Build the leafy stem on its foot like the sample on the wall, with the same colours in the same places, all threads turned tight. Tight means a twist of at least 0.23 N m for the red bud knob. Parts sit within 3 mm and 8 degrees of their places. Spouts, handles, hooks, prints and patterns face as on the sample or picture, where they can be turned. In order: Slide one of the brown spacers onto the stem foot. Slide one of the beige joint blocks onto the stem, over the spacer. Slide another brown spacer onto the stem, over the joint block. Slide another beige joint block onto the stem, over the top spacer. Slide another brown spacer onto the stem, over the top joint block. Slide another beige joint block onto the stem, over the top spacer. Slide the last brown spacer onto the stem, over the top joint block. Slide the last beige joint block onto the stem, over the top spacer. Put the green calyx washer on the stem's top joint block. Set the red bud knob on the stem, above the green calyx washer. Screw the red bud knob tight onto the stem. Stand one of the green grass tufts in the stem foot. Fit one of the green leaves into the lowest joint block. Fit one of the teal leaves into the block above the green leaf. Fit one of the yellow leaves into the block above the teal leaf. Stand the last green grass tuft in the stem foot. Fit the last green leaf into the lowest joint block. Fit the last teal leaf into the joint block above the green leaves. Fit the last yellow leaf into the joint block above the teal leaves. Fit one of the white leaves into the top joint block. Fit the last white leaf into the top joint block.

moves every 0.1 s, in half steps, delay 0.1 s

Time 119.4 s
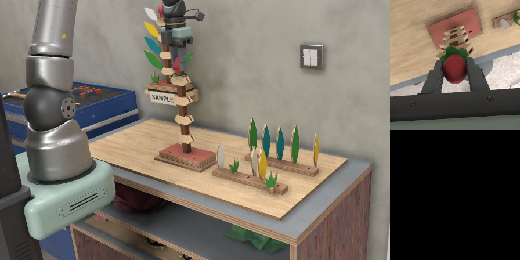C520 R483573587500600500557500417033e427480524

R500500500500594500500e486502512
R500500500500602500500
R500500500500604500500
R500500500500604500500
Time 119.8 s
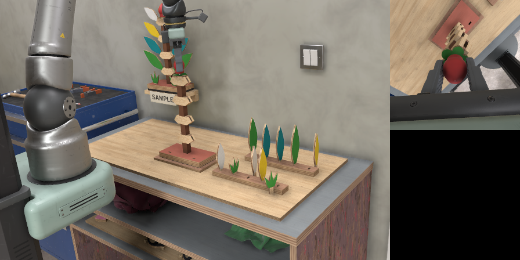C520 R483573587500600500498500400033e425481526

R500500500500604500500
R500500500500604500500
R500500502500604500500e484504514
R500500502500604500500
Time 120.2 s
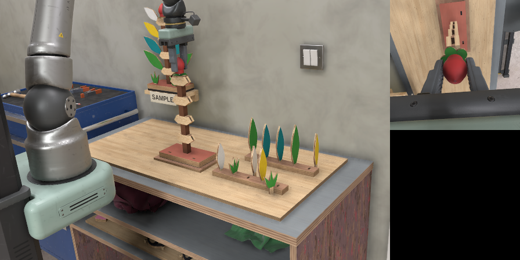C520 R483573587500600500427500432033e423481528

R500500502500604500500
R500500500500604500500
R500500502500604500500
R500500502500604500500e482506519
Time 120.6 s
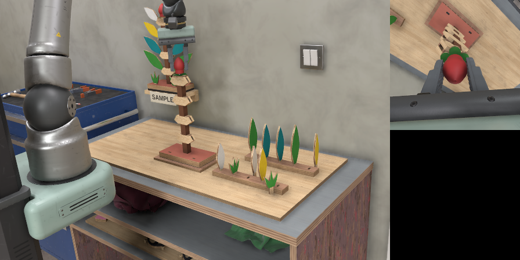C520 R483573587500600500400500505033e420482531

R500500502498604500500
R500500500500604500500
R500500500500604500500
R500500502500604500500e477512525
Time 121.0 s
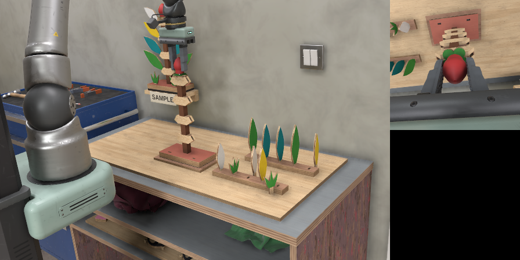C520 R483573587500600500433500575033e416483534

R500500502500604500500
R500500502500604500500
R500500500500604500500
R500500500500604500500e472520534
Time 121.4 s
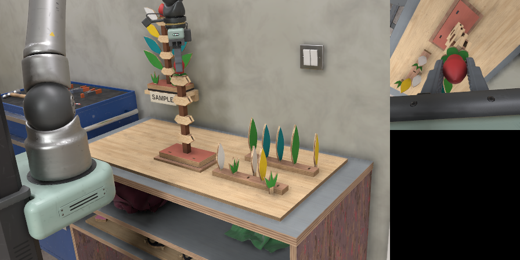C520 R483573587500600500507500600033e411486540

R500500500500604500500
R500500500500602500500
R500500500500602500500
R500500500498604500500e472534542
